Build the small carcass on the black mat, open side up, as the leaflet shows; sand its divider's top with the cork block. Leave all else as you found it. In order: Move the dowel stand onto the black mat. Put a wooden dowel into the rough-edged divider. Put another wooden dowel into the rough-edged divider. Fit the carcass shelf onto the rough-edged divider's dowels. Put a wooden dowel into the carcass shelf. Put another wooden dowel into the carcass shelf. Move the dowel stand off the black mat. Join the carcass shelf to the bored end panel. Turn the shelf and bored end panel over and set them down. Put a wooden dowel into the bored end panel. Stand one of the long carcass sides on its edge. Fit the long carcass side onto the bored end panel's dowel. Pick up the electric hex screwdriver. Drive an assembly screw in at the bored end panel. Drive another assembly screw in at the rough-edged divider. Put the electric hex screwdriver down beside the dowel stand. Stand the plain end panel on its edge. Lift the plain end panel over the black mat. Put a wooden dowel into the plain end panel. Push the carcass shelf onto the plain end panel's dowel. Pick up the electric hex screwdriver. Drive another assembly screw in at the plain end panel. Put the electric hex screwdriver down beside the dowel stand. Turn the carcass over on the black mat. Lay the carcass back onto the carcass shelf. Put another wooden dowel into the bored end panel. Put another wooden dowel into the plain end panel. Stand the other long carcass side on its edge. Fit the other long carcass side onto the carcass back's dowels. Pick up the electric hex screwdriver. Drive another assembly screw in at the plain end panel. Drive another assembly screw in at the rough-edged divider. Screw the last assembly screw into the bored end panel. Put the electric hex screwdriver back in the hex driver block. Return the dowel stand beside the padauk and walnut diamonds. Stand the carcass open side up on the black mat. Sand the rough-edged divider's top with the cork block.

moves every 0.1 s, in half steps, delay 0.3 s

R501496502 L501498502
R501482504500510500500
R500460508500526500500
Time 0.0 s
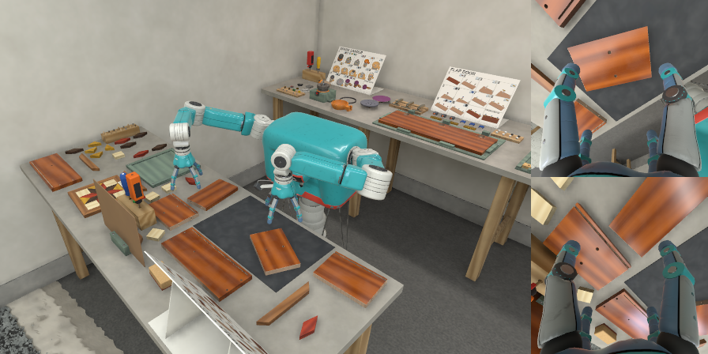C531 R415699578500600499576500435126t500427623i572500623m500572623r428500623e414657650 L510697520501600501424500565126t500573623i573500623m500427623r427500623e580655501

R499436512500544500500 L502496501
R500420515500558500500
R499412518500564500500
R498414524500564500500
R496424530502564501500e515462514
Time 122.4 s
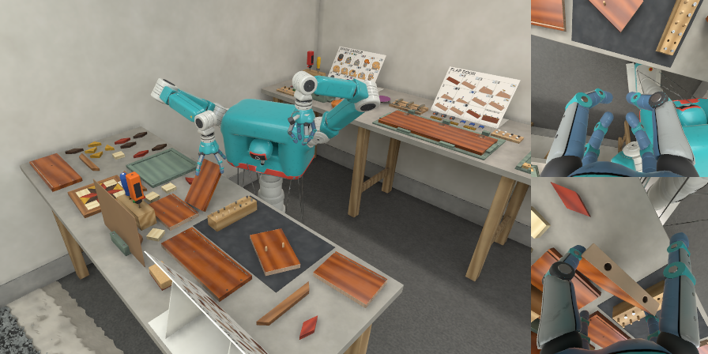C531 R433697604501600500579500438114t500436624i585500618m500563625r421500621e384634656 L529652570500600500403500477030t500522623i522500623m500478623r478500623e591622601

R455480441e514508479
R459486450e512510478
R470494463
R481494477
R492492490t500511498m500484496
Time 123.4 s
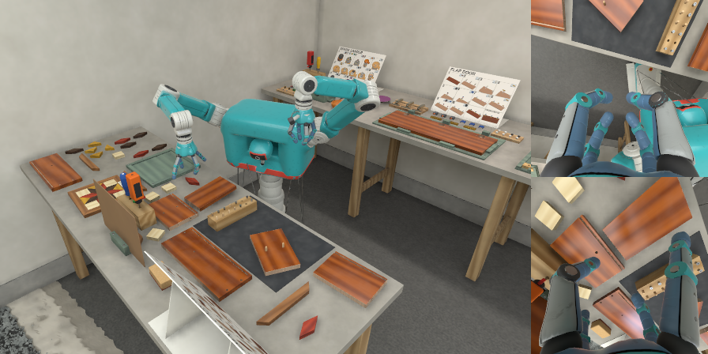C531 R417689584500600500579500438086t500448624i590500614m500547625r414500616e387637649 L529652570500600500403500477030t500522623i522500623m500478623r478500623e591622601

hold
Ri502500499r498500498
R501496502
R501496504
hold
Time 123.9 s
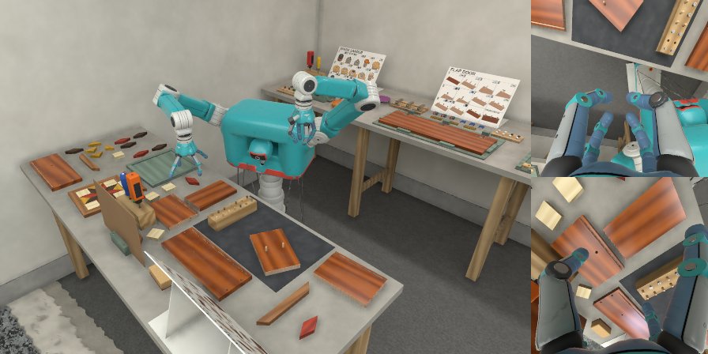C531 R417689584500600500579500438107t500439623i596500608m500560623r404500609e387637649 L529652570500600500403500477030t500522623i522500623m500478623r478500623e591622601

hold
hold
R499486502499498502500
R499478502
R501476502
R501478502
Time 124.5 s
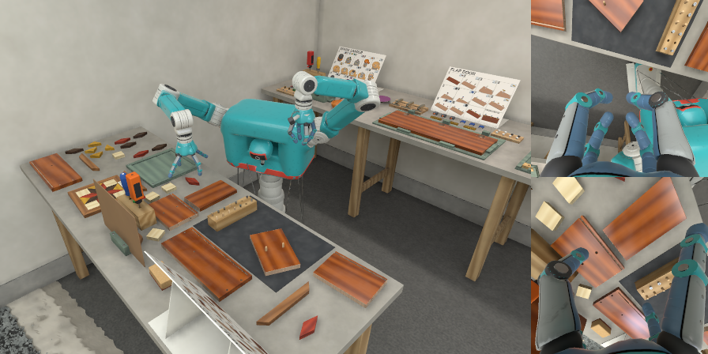C531 R417689584500600500579500438108t500439623i596500609m500560623r404500608e387637650 L529652570500600500403500477030t500522623i522500623m500478623r478500623e591622601

R502486501498500499500
hold
R499496502
hold
hold
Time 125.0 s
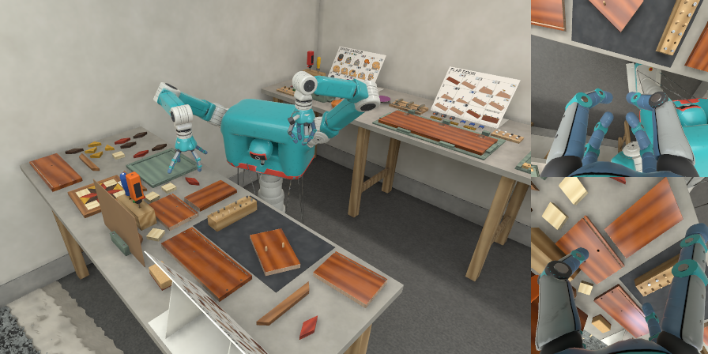C531 R418684584500600499579500439108t500439623i596500609m500560623r404500608e388636650 L529652570500600500403500477030t500522623i522500623m500478623r478500623e591622601

hold
R517520521500502500500t500491500m500509500
R535544542500506500500t500488500m500512500
R550562561500508500500e483498518
R560572571502508501500e488498513
R565578577502508501500e494500507
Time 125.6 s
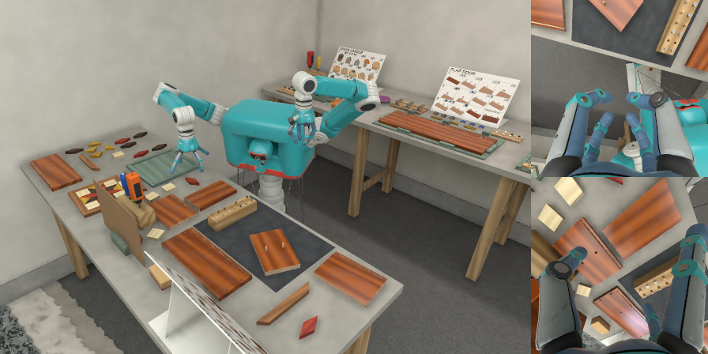C531 R421689588500600499578500437123t500432624i596500609m500568624r404500608e386636652 L529652570500600500403500477030t500522623i522500623m500478623r478500623e591622601

R564582579501508498500e501502498
R564580579501508498500e509502490
R563576576500508500500
R554566564500508500500
R539548547501506498500
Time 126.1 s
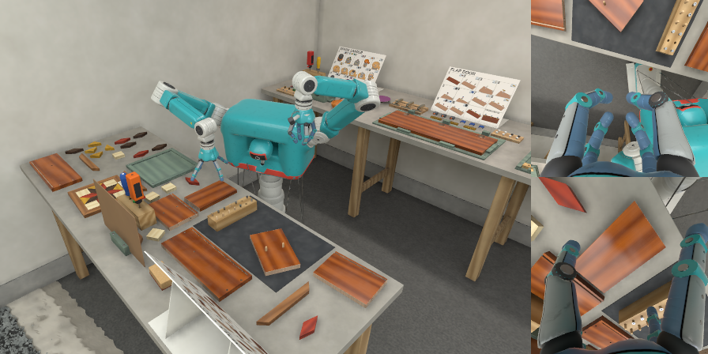C531 R438711609500600500573500432126t500427623i596500609m500573623r404500608e385636653 L529652570500600500403500477030t500522623i522500623m500478623r478500623e591622601

R522526528
hold
R501498502
hold
R500500500
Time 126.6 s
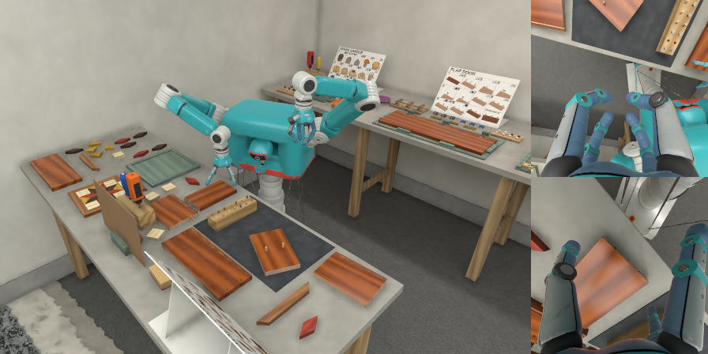C531 R447723620500600500570500429126t500427623i596500609m500573623r404500608e389637648 L529652570500600500403500477030t500522623i522500623m500478623r478500623e591622601

R500510500
R500522500
R501532502e510510484
R501536502499500502500
R501532502
R501524502
R499516502
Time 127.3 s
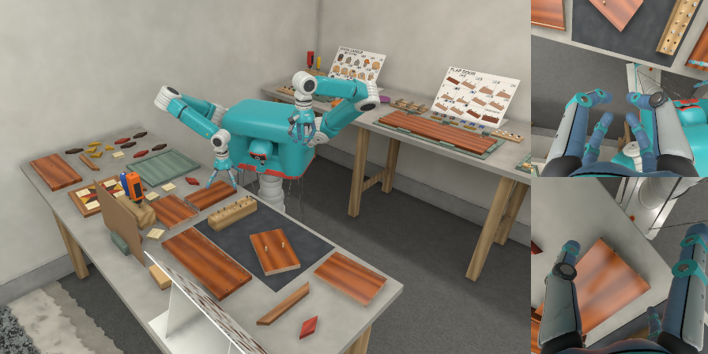C531 R447729619500600500570500429126t500427623i596500609m500573623r404500608e391639645 L529652570500600500403500477030t500522623i522500623m500478623r478500623e591622601

R499512502
R500506500
hold
hold
Rt500504500m500496500
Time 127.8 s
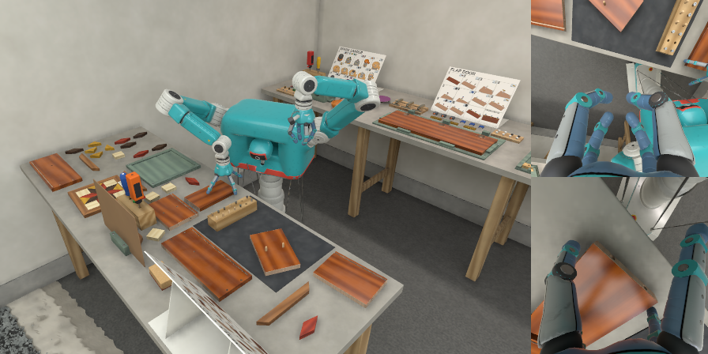C531 R447735620500600500570500429126t500427623i596500609m500573623r404500608e391642643 L529652570500600500403500477030t500522623i522500623m500478623r478500623e591622601

Rt500512500m500488500
Rt500507502m500492503r501500501
Rt500501499m500500499r500500501
Rt500503501m500493501r501500501
Rt500514502i497500502m500478502r504500504
Rt500523503i494500505m500465501r506500505
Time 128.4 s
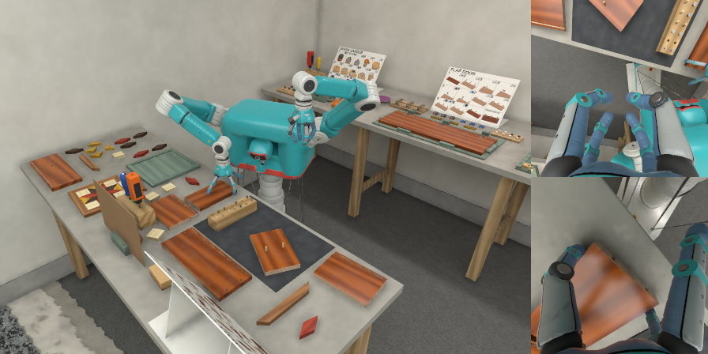C531 R447735619500600500570500429118t500434624i596500609m500566624r404500608e391642643 L529652570500600500403500477030t500522623i522500623m500478623r478500623e591622601

R501498502t500524502m500465500r507500505
Rt500524501i495500504m500464499r506500505
Ri495500504
Ri495500504
Ri494500504r506500505
